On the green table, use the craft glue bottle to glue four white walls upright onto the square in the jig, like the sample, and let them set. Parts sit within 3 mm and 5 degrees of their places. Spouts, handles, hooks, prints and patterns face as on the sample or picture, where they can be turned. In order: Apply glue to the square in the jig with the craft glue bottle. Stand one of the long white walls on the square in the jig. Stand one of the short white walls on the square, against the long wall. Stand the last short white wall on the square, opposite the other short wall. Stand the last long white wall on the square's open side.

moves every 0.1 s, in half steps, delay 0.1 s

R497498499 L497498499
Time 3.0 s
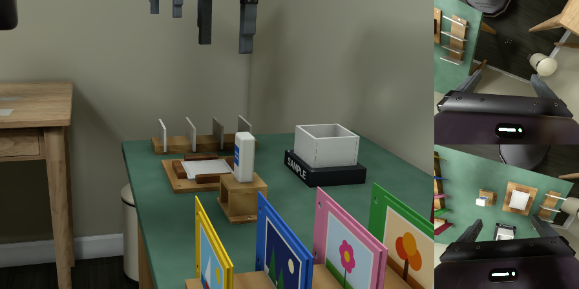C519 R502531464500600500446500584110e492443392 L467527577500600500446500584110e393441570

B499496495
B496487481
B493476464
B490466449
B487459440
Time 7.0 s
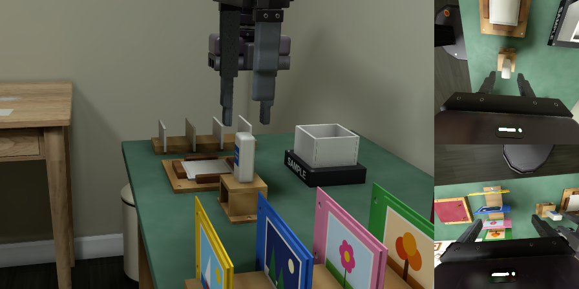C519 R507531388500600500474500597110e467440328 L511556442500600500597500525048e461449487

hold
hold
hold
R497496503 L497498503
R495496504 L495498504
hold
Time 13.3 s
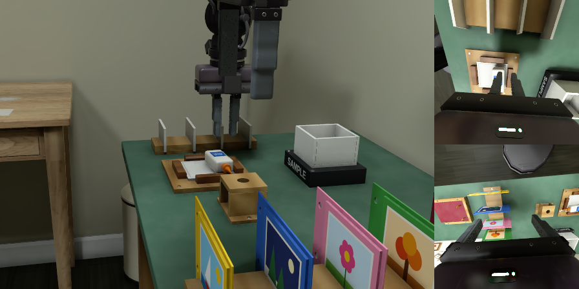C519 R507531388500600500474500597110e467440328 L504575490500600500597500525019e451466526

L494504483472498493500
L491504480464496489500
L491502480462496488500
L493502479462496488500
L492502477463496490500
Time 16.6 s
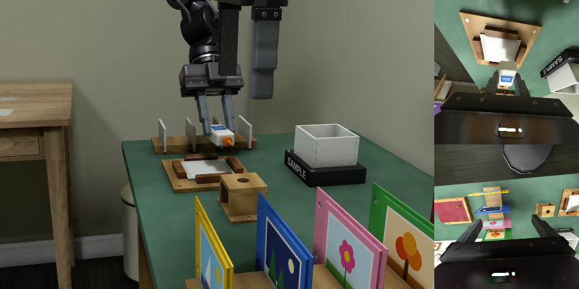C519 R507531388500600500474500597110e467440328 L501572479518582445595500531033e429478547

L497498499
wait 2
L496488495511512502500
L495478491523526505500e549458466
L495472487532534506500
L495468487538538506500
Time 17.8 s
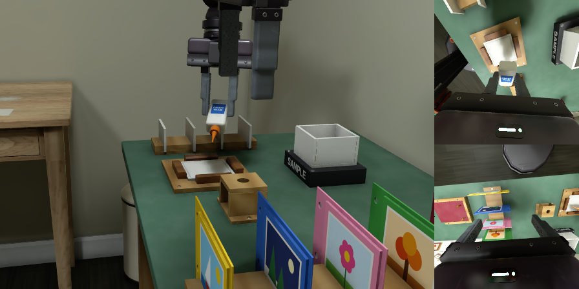C519 R507531388500600500474500597110e467440328 L501560474497599488598500479033e451455522

L504474475537542485500e529454414
L505478473536540483500e525464415
L508484470534540482500e522472416
L510488467531542479500
L509492465530542477500
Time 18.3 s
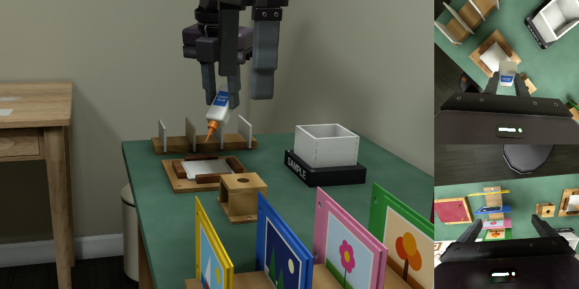C519 R507531388500600500474500597110e467440328 L503555466514597521582500442033e456445499

L510494463529540473500
L512494462525540470500
L511494460523542469500e509510448
L511496458520542467500e512520456
L511496458518542466500e515528463
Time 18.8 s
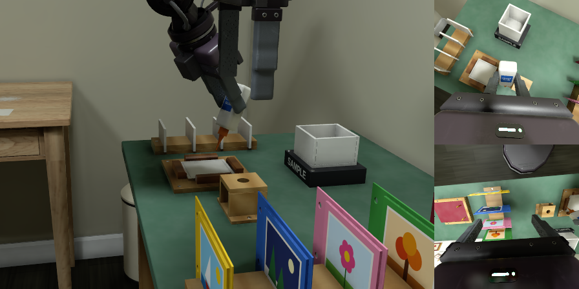C519 R507531388500600500474500597110e467440328 L507554455550581531553500415033e459445482

L513494457517542464500e512528462
L509494454513540464500e516540473
L509496454508538463500e519552489
L506508468506526475500e517548494
L501518485502512489500e514544497
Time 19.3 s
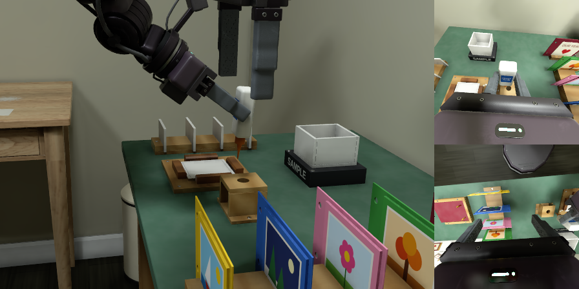C519 R507531388500600500474500597110e467440328 L510553443581556515518501402033e463456476

L500522494501504496500e512536509
L498520501499502498500e508530512
L496512501
hold
hold
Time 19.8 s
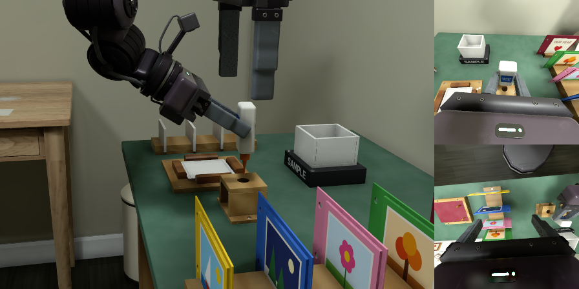C519 R507531388500600500474500597110e467440328 L511558441584553512514500401033e465462477

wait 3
L497498503
hold
L497498503
hold
hold
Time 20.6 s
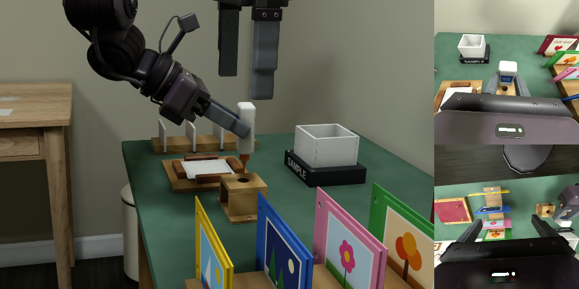C519 R507531388500600500474500597110e467440328 L511558442584553512514500401033e465462477

L498508501e504514505
L498520501e506528506
L496528501e508542512
L496530499e507544519
L496526501e504536518
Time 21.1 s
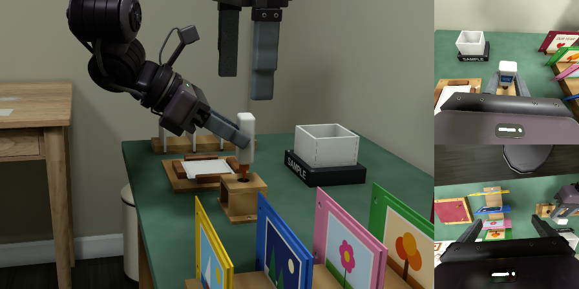C519 R507531388500600500474500597110e467440328 L511564441584553513514501401033e467470480

L496518501e502528516
L496514501e500522513
L496514501e503522509
L496514501e502522512
L498510501e500518513
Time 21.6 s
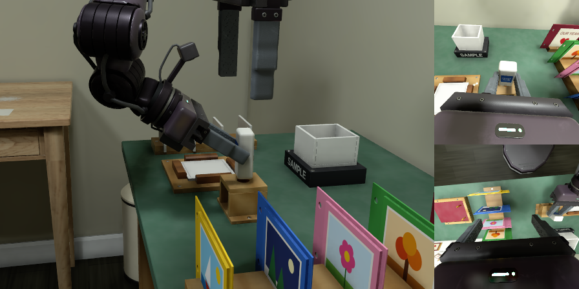C519 R507531388500600500474500597110e467440328 L511569441584553513514501401033e467478483

L498504501
L496500501
hold
hold
L496498501500500500525
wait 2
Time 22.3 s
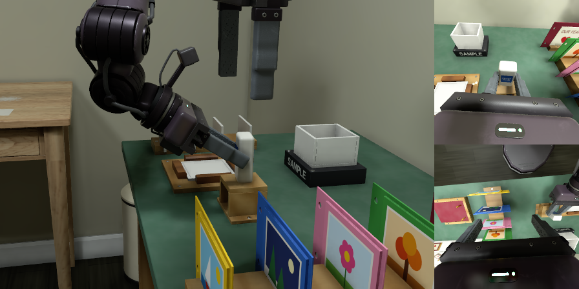C519 R507531388500600500474500597110e467440328 L511570441584553512514501401033e467479484

hold
hold
hold
hold
L494488500498500507500
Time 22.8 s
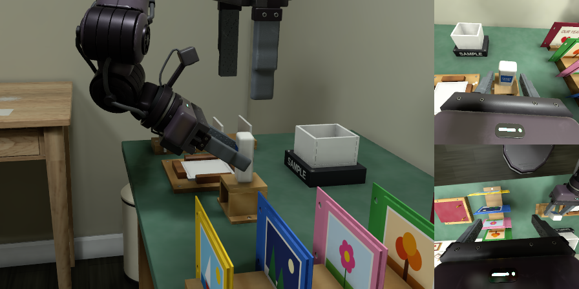C519 R507531388500600500474500597110e467440328 L511570441584553512514501401058e467479484

L492474501498500518500
L487456500498510530500
L482446496497524539500
L485446493496530537500
L491458493499532532490
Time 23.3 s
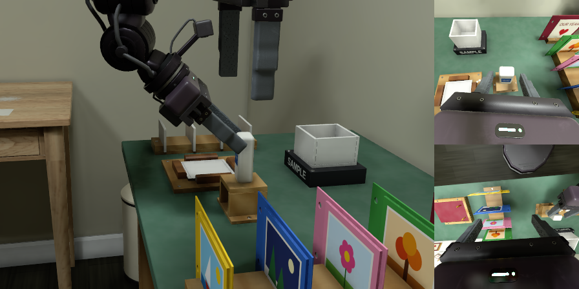C519 R507531388500600500474500597110e467440328 L508560441569572503503501400058e462461500

L495476493504542528500
L498490494505552528500
L499496496507556527500
L500496500509558525500e485482518
L498498501512558523500
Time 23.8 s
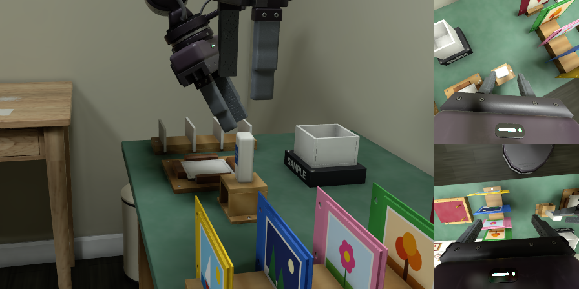C519 R507531388500600500474500597110e467440328 L508556439543588482459501409048e456454512

L498496501514556523500
L499498503518556521500
L499498504522556520500
L499500504523556517500
L500498506522556515500
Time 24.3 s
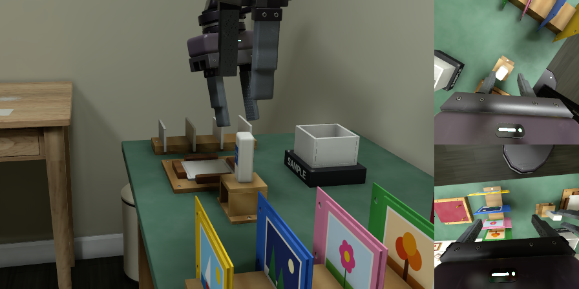C519 R507531388500600500474500597110e467440328 L508555440513598483418501443048e458450501

L501496510525556510500
L503498509524552507500
L507500508517536505500
L509502507510518503500
L506502504504508501500
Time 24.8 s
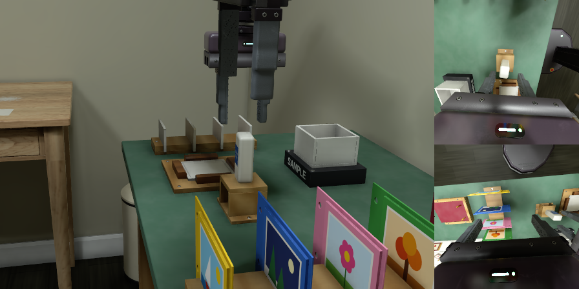C519 R507531388500600500474500597110e467440328 L510555441500600499401500484048e460447486

hold
hold
hold
hold
hold
L496510501e508518504
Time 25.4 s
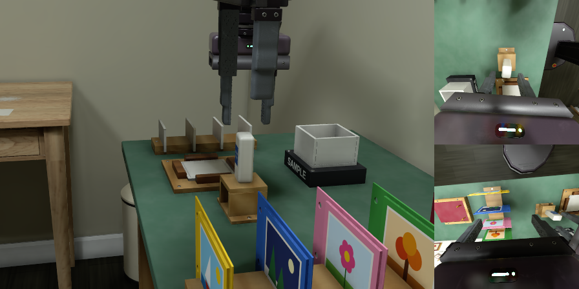C519 R507531388500600500474500597110e467440328 L511556441500600500401500486048e460447485

L497524503e513532506
L499546503500498500500e519550506
L498562501e523564505
L496564501e520564503
L496556501e515558501
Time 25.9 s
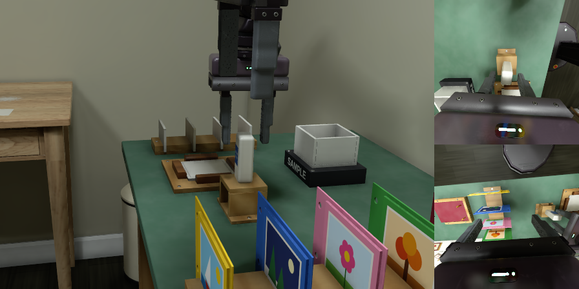C519 R507531388500600500474500597110e467440328 L511567441500600500401500485048e464460487

L496540501e510544499
L496524501499500498471
L498510501
hold
hold
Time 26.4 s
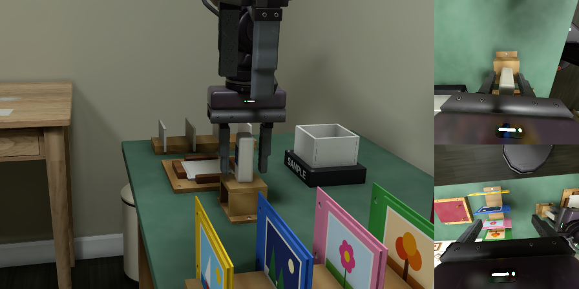C519 R507531388500600500474500597110e467440328 L511576441501600500401501485048e466466488

hold
hold
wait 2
L497496503500500500494
L497484503
L498472501500496500500
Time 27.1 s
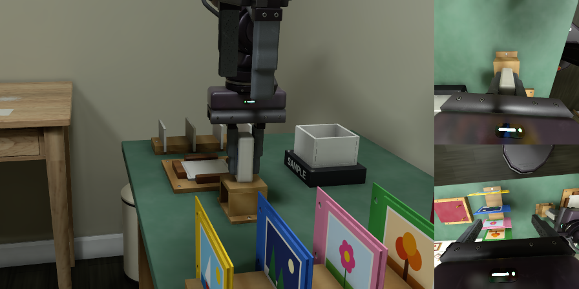C519 R507531388500600500474500597110e467440328 L511575442500600500401500485024e465465488

L498466501500476500500
L499464503500452500500
L497468503500434500500
L496470501500424500500
L497470503500420500500
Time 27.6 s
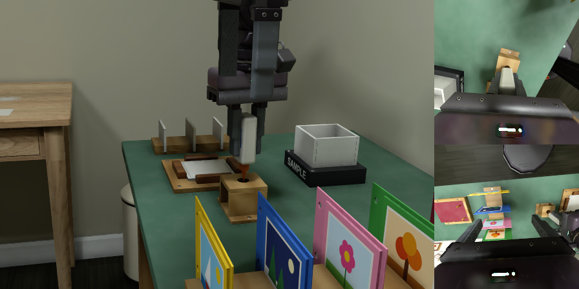C519 R507531388500600500474500597110e467440328 L511567442500600500415501448024e465464492

L498472505500420500500
L496480514500420500500
L495486523500420500500
L495494527500420500500e497510522
L493500530500420500500e497502516
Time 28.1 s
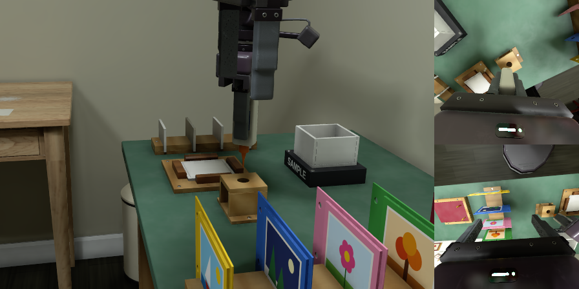C519 R507531388500600500474500597110e467440328 L511561445500600500476500403024e464466498

L493502530500420500500e496502518
L495502529500420500500e496498514
L495502529500420500500e495500517
L495500529500420500500e496510518
L495502529500420500500e495504517
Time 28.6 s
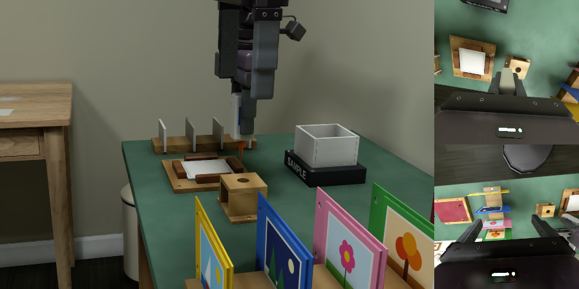C519 R507531388500600500474500597110e467440328 L510562453500600500550501413024e462467504

L495502529500420500500e495504517
L495500529500420500500e496510518
L495502529500420500500e495506517
L495502529500420500500e493504517
L495502529500422500500e493504517
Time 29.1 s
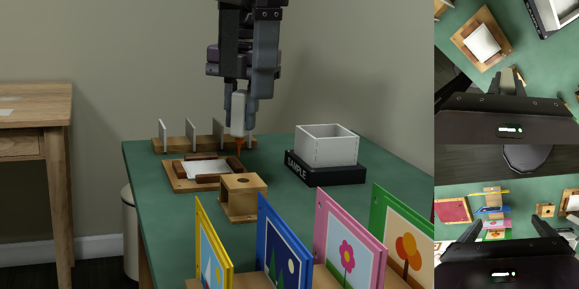C519 R507531388500600500474500597110e467440328 L510563461499600500596501473024e460468510

L494500525500428500500e494498513
L495500523500438500500e496506512
L496500514500462500500e498508507
hold
hold
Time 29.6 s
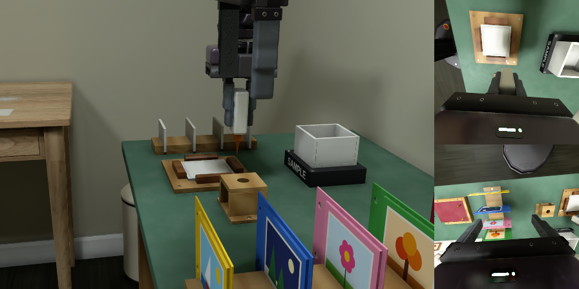C519 R507531388500600500474500597110e467440328 L509564466499600500597501525024e459468514

hold
L497498510
L496502518
L494520525
L493536528
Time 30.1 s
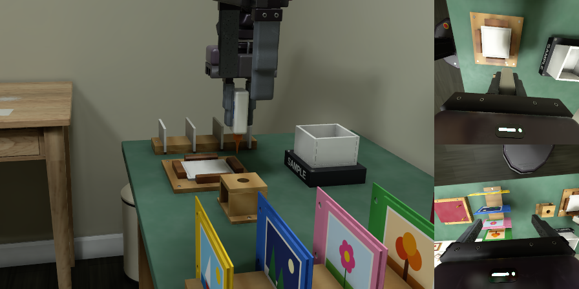C519 R507531388500600500474500597110e467440328 L509564468499600500597501525024e458469516

L494542519
L496538508
L499528503
L498518501
L493508511
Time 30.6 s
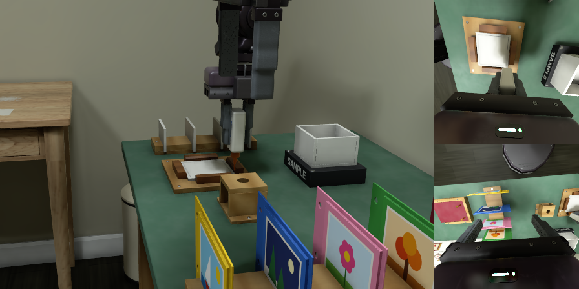C519 R507531388500600500474500597110e467440328 L509574472499600500597501525024e458474516

L491502522
L488498534
L487498543
L487498547
L485498548e480492528
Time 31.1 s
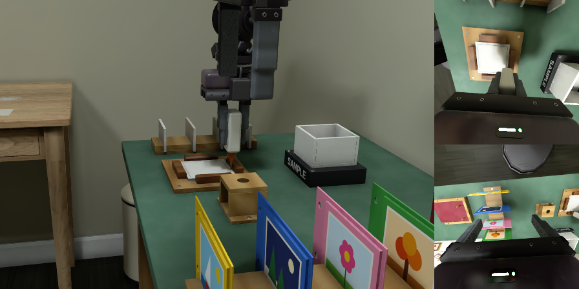C519 R507531388500600500474500597110e467440328 L506575480499600500597501525024e454474523

L484498546e483490523
L487498541
L488498534
L490500527
L485498512
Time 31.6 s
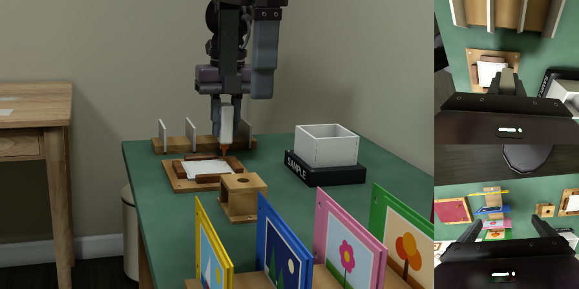C519 R507531388500600500474500597110e467440328 L503575490499600500597501525024e449472529

L477498500
L466498493
L458498489
L454498489
L451498487
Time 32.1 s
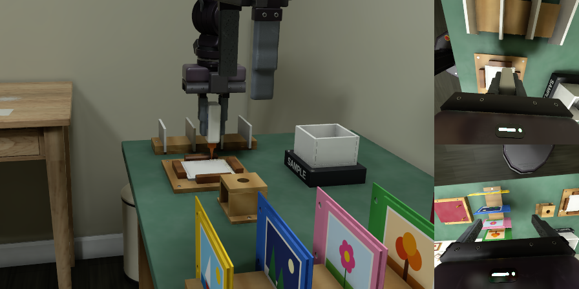C519 R507531388500600500474500597110e467440328 L495575490499600500597501525024e445472534

L451498487
L456498490
L463498492e492496507
L474500492e498494501
L488498485
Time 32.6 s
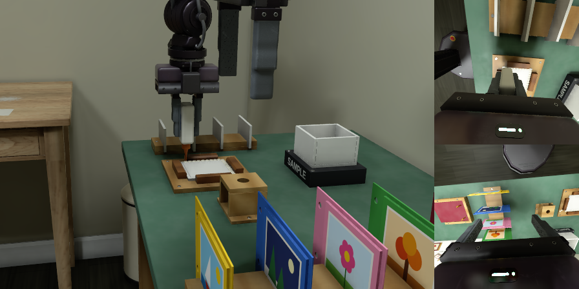C519 R507531388500600500474500597110e467440328 L484575487499600500597501525024e442471537

L498498477
L504500469
L508500461
L509498454
L511498452
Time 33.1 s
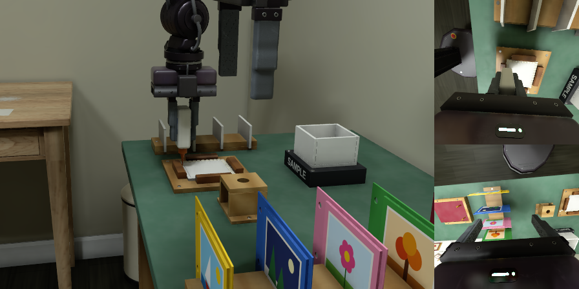C519 R507531388500600500474500597110e467440328 L485575479499600500597501525024e448473531

L509498454
L509498459
L507498466
L507498476
L511498490
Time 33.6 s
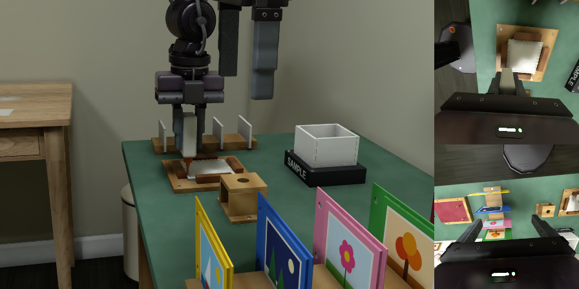C519 R507531388500600500474500597110e467440328 L488575467499600500597501525024e454474524

L518498502
L529498511e507496489
L538500512e510494481
L543498513
L545498514
